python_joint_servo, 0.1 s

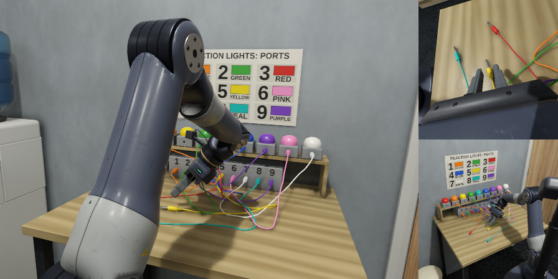R joints 10 32 83 40 82 -120, 496 66 883, -9 66 -75, 99 14 1, 26. Torso joints 340. Base. Camera -175 -219 1175, 94 28 -20, 29 -96 3
arm.servo_j([0.177, 0.564, 1.440, 0.693, 1.437, -2.090])
arm.gripper.move(0.026)
torso.move(0.340)
base.move(0.000, 0.000, 0.000)

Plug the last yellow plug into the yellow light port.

arm.servo_j([0.175, 0.587, 1.463, 0.712, 1.418, -2.127])
